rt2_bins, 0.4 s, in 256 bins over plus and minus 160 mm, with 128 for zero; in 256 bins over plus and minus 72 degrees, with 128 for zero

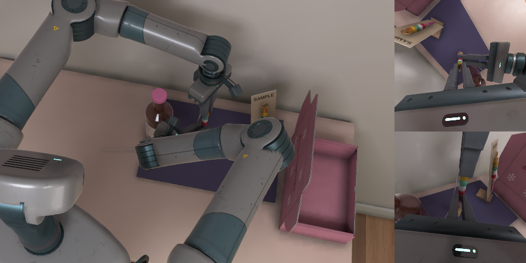R 625 6 125, 83 -14 -53, -17 -99 0, 10. L 628 7 227, 0 -1 -100, -100 8 0, 12. Base. Camera -25 -303 1411, 43 22 -88, 55 -83 7

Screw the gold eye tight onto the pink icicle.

0 128 128 128 128 128 128 255 128 127 128 128 128 46 238 128 128 128
